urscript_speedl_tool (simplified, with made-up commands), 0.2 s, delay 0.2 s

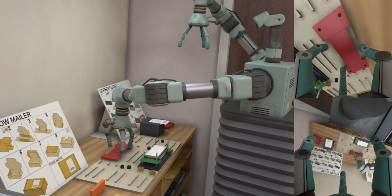R 244 65 1636, 0 100 0, -53 0 -85, 142, tips 0 -82 147, 71 41 147, -71 41 147. L -91 530 1459, -1 100 0, -95 -1 31, 86, tips 0 51 147, 44 -25 147, -44 -26 147. Base. Camera 577, 1 20 98, 100 -6 0

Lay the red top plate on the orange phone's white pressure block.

right: speedl(in_tool([0.000, 0.000, 0.000, 0.00, 0.00, 0.00]), a=5)
right: rq_move(0)
right: set_thumb([0.000, 0.000, 0.000])
right: set_index([0.000, 0.000, 0.000])
right: set_middle([0.000, 0.000, 0.000])
left: speedl(in_tool([-0.004, 0.000, 0.037, 0.00, 0.00, 0.00]), a=5)
left: rq_move(99)
left: set_thumb([0.000, 0.000, 0.000])
left: set_index([0.000, 0.000, 0.000])
left: set_middle([0.000, 0.000, 0.000])
set_base([0.000, 0.000, 0.00])
